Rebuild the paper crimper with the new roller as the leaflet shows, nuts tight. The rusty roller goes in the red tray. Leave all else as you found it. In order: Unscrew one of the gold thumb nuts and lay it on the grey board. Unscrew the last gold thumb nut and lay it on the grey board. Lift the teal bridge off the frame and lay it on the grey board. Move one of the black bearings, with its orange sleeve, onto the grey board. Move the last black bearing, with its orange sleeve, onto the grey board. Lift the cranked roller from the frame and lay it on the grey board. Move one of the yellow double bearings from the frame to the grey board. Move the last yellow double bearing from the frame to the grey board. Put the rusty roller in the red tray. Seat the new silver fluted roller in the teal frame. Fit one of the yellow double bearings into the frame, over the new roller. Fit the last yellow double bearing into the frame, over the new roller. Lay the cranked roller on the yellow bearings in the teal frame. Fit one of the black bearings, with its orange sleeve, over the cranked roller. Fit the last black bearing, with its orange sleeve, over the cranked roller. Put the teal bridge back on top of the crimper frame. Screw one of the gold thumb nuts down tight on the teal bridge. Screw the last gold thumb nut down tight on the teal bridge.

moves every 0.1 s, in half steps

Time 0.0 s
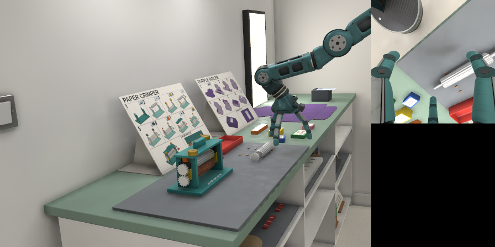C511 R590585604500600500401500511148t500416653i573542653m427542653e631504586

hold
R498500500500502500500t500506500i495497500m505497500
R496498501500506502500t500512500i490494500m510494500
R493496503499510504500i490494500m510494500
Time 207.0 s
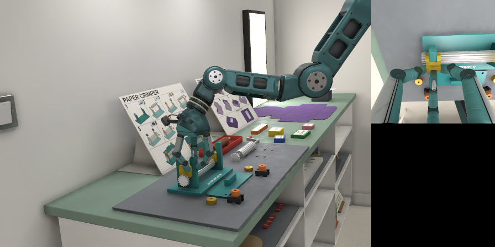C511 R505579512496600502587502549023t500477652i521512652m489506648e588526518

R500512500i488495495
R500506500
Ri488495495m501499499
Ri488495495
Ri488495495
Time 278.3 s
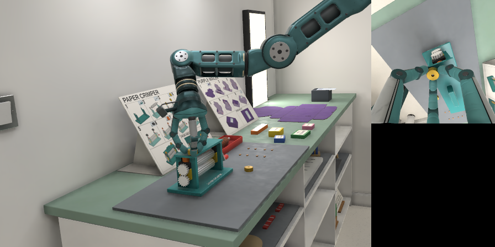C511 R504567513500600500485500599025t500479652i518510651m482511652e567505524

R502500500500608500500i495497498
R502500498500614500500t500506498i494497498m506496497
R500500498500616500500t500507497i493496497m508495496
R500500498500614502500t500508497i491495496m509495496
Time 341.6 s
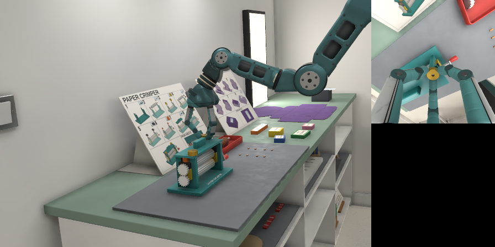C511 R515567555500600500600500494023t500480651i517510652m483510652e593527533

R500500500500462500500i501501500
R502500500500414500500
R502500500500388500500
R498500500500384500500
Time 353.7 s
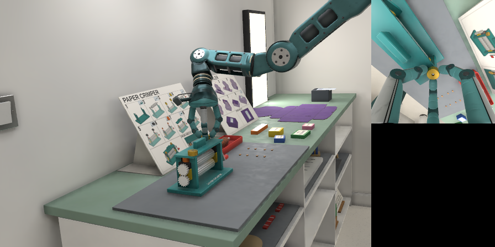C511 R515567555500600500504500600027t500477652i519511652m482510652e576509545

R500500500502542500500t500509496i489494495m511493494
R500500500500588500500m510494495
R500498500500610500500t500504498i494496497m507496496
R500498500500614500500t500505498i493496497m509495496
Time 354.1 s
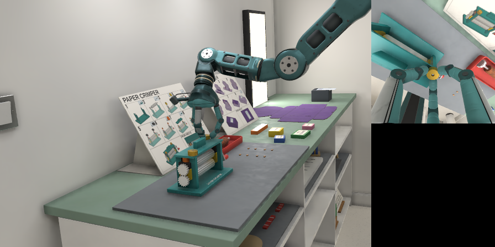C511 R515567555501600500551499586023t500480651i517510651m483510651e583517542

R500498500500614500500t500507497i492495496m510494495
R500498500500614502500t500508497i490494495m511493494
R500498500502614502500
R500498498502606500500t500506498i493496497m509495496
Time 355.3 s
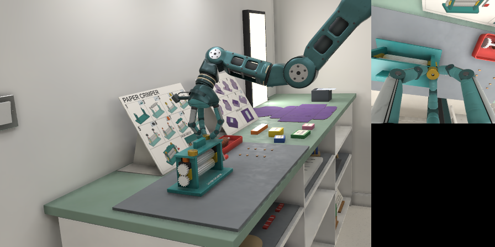C511 R515567555501600501567499574026t500478652i518510651m482510651e586520540

R500500500498386500500t500501499
R500498500498392500500t500498501i502501501m500500501
R498498498498432500500t500501500i499499500m502499500
R498498500500482500500t500505498i493496497m507496497
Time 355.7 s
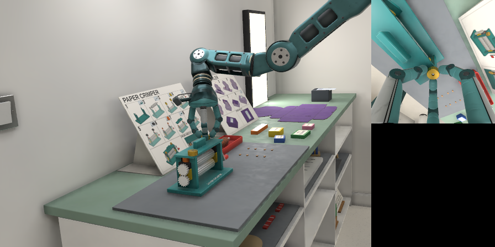C511 R515567555500600500504500600027t500477652i519511652m482510652e576509545

R500500500502542500500t500510496i487493494m512493494
R502500500502588500500
R502500500500610500500t500507498i491495496m510494495
R500500500500614502500t500508497i490494495m510494495
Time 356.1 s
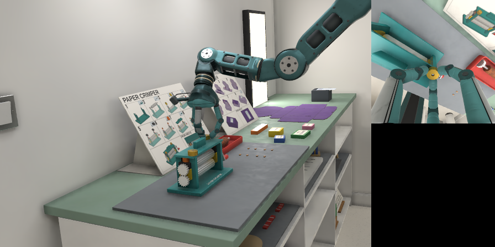C511 R515567555501600501550499586022t500480651i517510651m484509651e583517542

R500500500500616502500m511494495
R500500500500614502500
R500500500500614500500
R500500500502606500500t500506498i492495497m508495496
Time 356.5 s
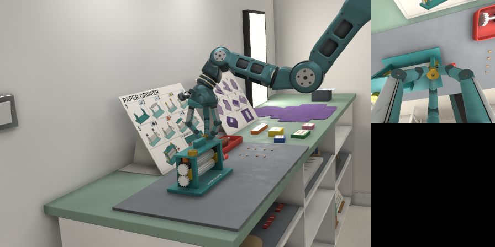C511 R515567555501600499597499522022t500480651i517510651m484509651e591525535

R500500500502570500500t500502499i497498499m503498499
R500498500502522500500t500499500i501500500m499500500
R500500500500462500500t500499500
R502500500500414500500
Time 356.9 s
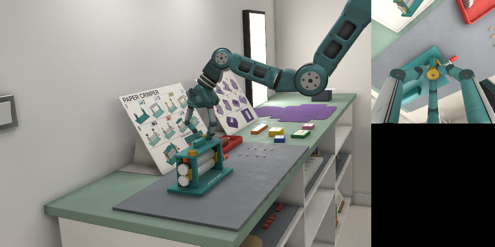C511 R515567555500600500600500503026t500478651i518511652m483510652e592526533

R500500500500388500500
R500500502500384500500
R500500500498384500500
R500500500498384500500
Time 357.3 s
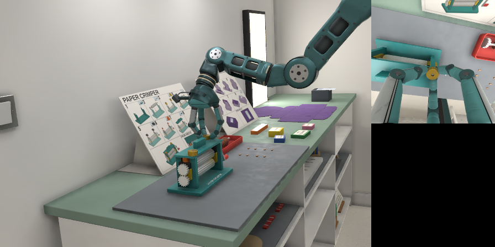C511 R515567555500600501568499573026t500478652i518511651m482510652e586520540

R498498500498384500500t500501499
R498498500498392500500
R500498498498430500500
R500498498
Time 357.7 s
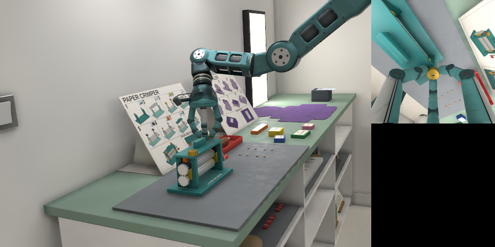C511 R515567555500600500504500600026t500478651i519511651m482510652e576509545

R500500500500496500500
R500500500
hold
Rt500499502i502501501m499501501
R500500500500502500500t500501502
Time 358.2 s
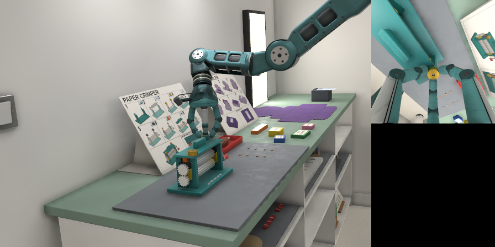C511 R515567555500600500502500600026t500478651i519511652m482510652e576508545

R500500500500510500500t500500501
R500500500502546500500t500503498i494497498m507496497
R500500500502588500500t500507496i488493495m513493494
R500500500500608500500t500510495i485491493m515491492
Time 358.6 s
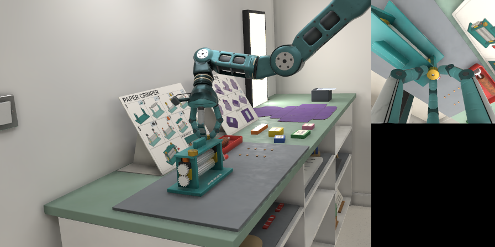C511 R515567555500600501533499594024t500479651i518510651m483510652e580514543

R500498500500614500500i487493494m513492493
R500498498500614500500t500509497m513493494
R500498498500612502500
R500498500500612502500
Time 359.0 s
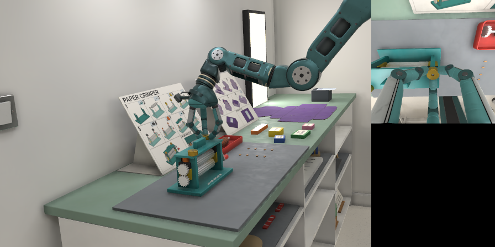C511 R515567555501600500591499542022t500480651i517510651m484509652e590524537

R500498500500606502500t500507497i491495496m510494495
R500498500502570500500t500502499i497498499m503498499
R500498500502522500500t500499500i501500500m499500500
R500500500500462500500t500499500i501501500
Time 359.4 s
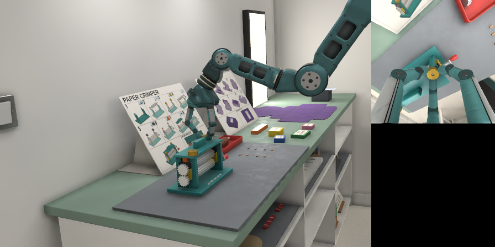C511 R515567555500600500600500493024t500479652i518510652m483510652e593527532

R502500500500414500500t500499499m499501499
R502500500500388498500
R500500500500384500500
R500500500498384500500
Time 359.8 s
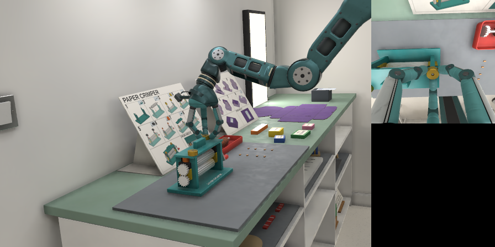C511 R515567555500600501581499558027t500478651i519511652m482510652e588522538

R500500500498386500500
R500500500498384500500
R500500500498392500500t500497502i499499501m501500501
R498498500498430500500t500500501i497498499m502499499
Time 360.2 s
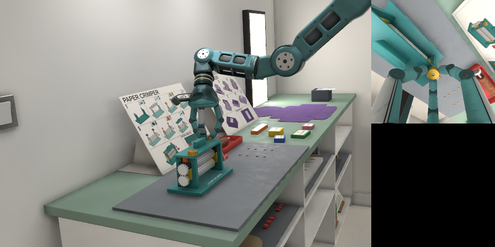C511 R515567555500600501514499599027t500477651i519511652m482511652e578511544

R498498500500482500500t500504499i492495497m507496497
R500500500500542500500t500511496i486492493m513493494
R500500498500588500500t500508497i489494495m510494495
R502498498500612500500m510494495
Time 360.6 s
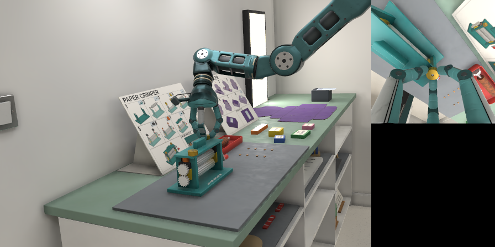C511 R515567555500600500532500595022t500479651i516509651m483510651e580514543

R502498498500614500500t500507497i490494495m512493495
R500498498500614500500i489494494m512493494
R500498498500614500500
R500498498502616502500t500508497
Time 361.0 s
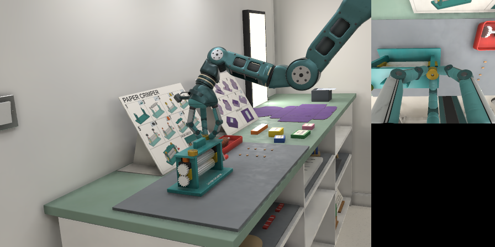C511 R515567555501600499591499542022t500479651i516509651m484509651e590524537

R500498498502608502500t500506498i492495496m509495496
R498498498502570502500t500502499i497498499m503498499
R498498500502524500500t500499500i501500500m499500500
R500498500502462500500i501501500m499501500
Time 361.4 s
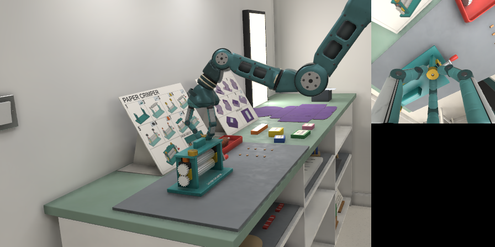C511 R515567555500600499600500493024t500478652i517510652m483510652e593527533

R500500500502414500500t500499500
R500500502500388500500
R498500502500384500500
R498500502500386500500
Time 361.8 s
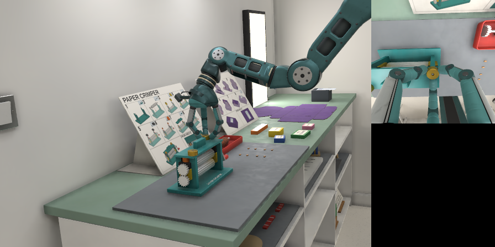C511 R515567555500600501581499558027t500477652i518510652m482510652e588522539

R498500500500386500500
R500498500498384500500
R500498500498392500500t500501501i501500501m499501501
R498498500498432500500t500501500i498499499m501499499
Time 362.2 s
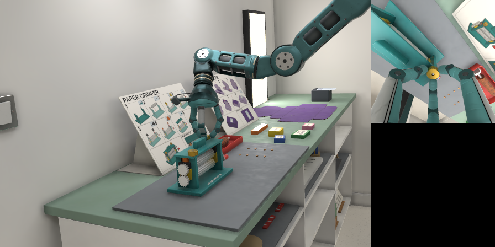C511 R515567555500600501514500599027t500477652i519511652m482510652e578511544

R498500498500482500500t500504498i493496497m507496497
R500500500500542500500t500509496i486492494m513493494
R502500500500588500500t500510496i486492493m514492493
R502498498500610500500t500505498i491495496m509495496
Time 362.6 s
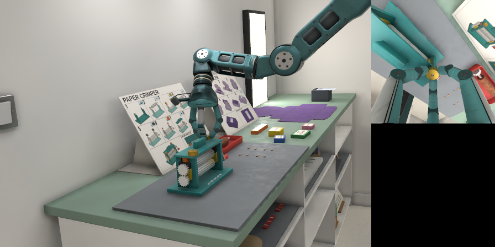C511 R515567555500600500532500595022t500480651i517510652m484509651e580514544

R502498498500614500500t500506498i491495496
R500500498500614500500t500507498i489494495m510494496
R500500498502614500500t500508497i488493494m511493495
R500498498502616500500t500509496m512493494
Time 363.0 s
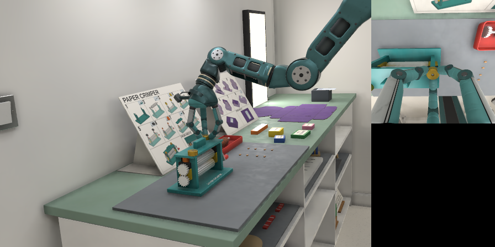C511 R515567555501600500591499542022t500480652i517510652m484509652e590524537

R500500500502608502500t500507497i490494495m509495495
R498500500502570502500t500502499i497498499m503498499
R500498500502522500500t500499500i501500500m499500500
R500500500502462500500t500499500i501501500m499501500
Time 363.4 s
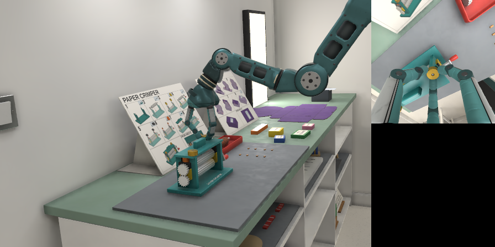C511 R515567555500600500600500493024t500479652i518510652m483510652e593527533

R500500502500414500500t500499500i501501500m498501500
R500500502500390500500t500499500
R498498502500386500500
R500500500500386500500
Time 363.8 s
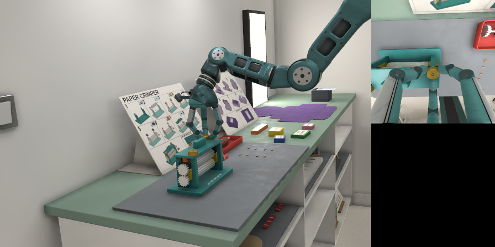C511 R515567555501600501581499558027t500477652i519511652m482511652e588522538

R500500500500384500500
R500500502498384500500t500501500
R498498500498392500500
R498498500498432500500
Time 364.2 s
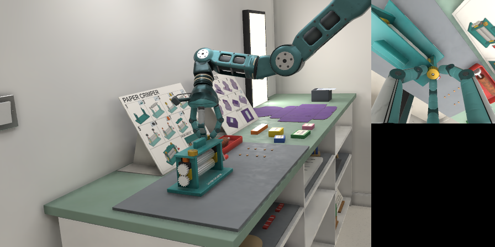C511 R515567555500600501523499597027t500477652i519511652m482511652e578511544

R498498498500472500500
hold
R502500500500500500500
hold
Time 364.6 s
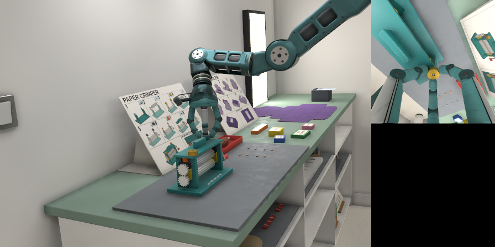C511 R515567555500600500502500600027t500478652i519511652m481511652e576508545

Rt500501501m502499500
R498500500500502500500t500501500i497498499m502499499
R500500500500510500500t500505498i492496497m507496497
R500500500500548500500t500507497i490494496m509495496
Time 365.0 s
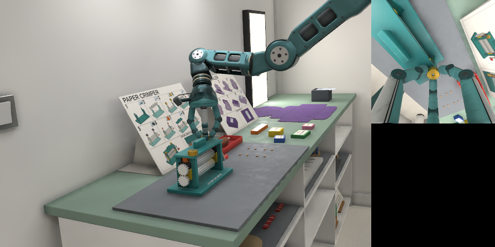C511 R515567555500600500504500600025t500479652i518510652m482510652e576509545

R500500500500588500500t500505498i492496497m508496497
R502498500500610500500t500505498i492495496m508495496
R502498500500612500500t500506497i491495495m510494495
R502500498502614500500t500507497i489494495m511493495
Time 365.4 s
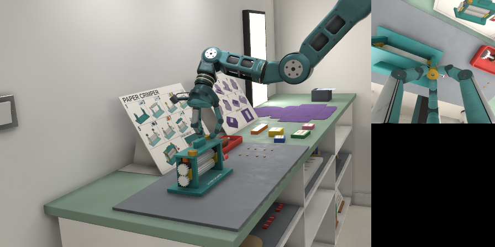C511 R515567555501600500567500574023t500480651i517510652m483510652e586520541

R502500498502614500500t500508497i488493494m512493494
R502498498502614500500t500508497
R500498500500606502500t500506498i491495496m509495496
R500498500502570502500t500502499i497498499m503498499
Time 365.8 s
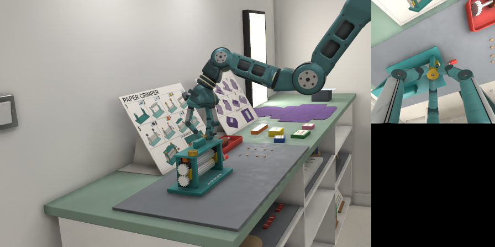C511 R515567555501600499600499505023t500480652i517510652m483510652e592526534

R500498500502524500500t500499500i501500500m499500500
R500500500502462498500t500499500m499501500
R500500500500414498500t500499500i501500500m498501500
R500500502500390500500
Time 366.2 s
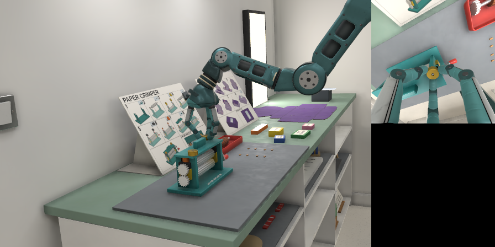C511 R515567555501600501598499521026t500478652i518511652m482510652e591525535

R500500502498384500500t500500499
R500500500498384500500
R500500500498384500500
R500500500500386502500
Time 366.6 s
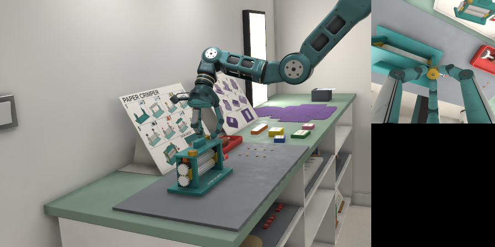C511 R515567555501600501551499586027t500478651i519511652m481511652e583517542

R498498500498394502500t500497501i498499500m501499500
R498498498498432500500t500500501i496498498m503498499
R500498500500482500500t500505499i491495496m508496497
R500500500500542500500t500510496i487492493m512493494
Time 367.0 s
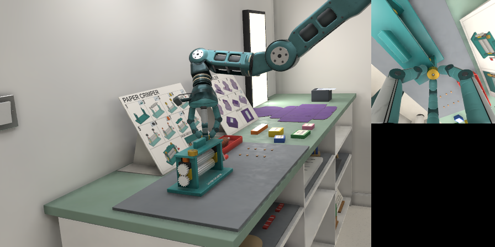C511 R515567555500600500503500600027t500477652i518510652m482510652e576509545

R500500500500588500500m512493494
R502498498500610500500t500506498i490494495m511494495
R502498498500614500500t500506497i488493494m512493494
R500500498500614500500m510494495
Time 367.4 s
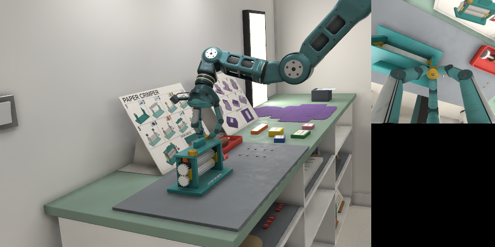C511 R515567555501600500567499574022t500479651i516509651m484509651e586520541

R500500498500616500500m509495495
R498500498502616500500t500508497i490494495
R499500496502608502500t500506497i493496496m507496496
R497498495502570502500t500502499i498499499m503498499
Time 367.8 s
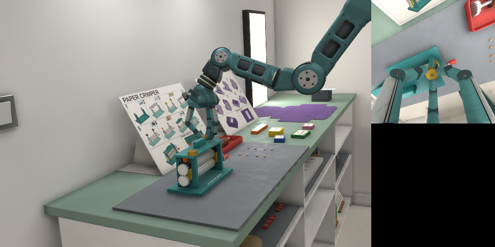C511 R516567555501600499600499505022t500478651i515509651m483510651e592526534

R496498497502524502500t500499500i501500500m501500500
R498500500502462500500m499500500
R500502500500414498500i499499499
R500500502500390498500
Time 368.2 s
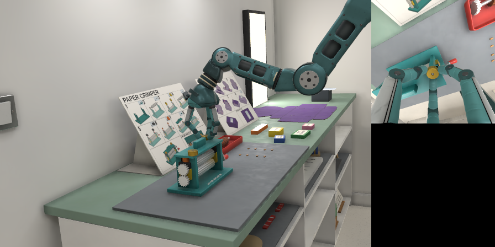C511 R515567555501600500598499521026t500477651i518510652m483510651e592526535

R498500502500386500500
R498500502500384502500
R498500500498384502500
R498498500498386500500i498499499
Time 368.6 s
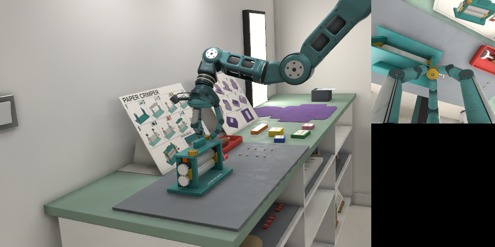C511 R515567555500600501551499586026t500477651i518510651m482510651e583517542

R498498500498394500500i497498499
R498498498498430500500t500501500
R500498498500472500500t500502500
Rm501499500
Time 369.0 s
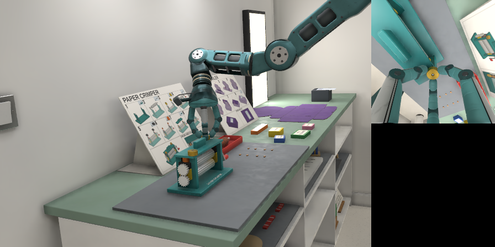C511 R515567555500600500502500600026t500478651i517510651m482510651e576508545

Ri497498499
Rt500502500i495497499m504498499
Rt500513495i482490491m517490491
R500500500500502500500t500523488i470483479m529483480
